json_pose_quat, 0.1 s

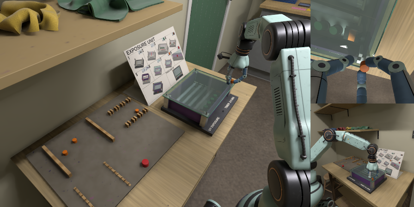R 299 -498 119, 1 4 -100, -24 -97 -4, 23, tips 0 -26 146, 15 7 144, -15 7 144. Base. Camera 116 413 690, 44 -61 -66, -80 -60 2
{"arm": {"position": [0.299, -0.498, 0.119], "rotation": [0.018, -0.993, 0.119, -0.004], "gripper": 0.023, "thumb": [0.000, -0.026, 0.146], "index": [0.015, 0.007, 0.144], "middle": [-0.015, 0.007, 0.144]}, "base": [0.000, 0.000, 0.000]}

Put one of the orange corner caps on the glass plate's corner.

{"arm": {"position": [0.299, -0.499, 0.118], "gripper": 0.008, "index": [0.010, 0.006, 0.143], "middle": [-0.010, 0.007, 0.142]}}
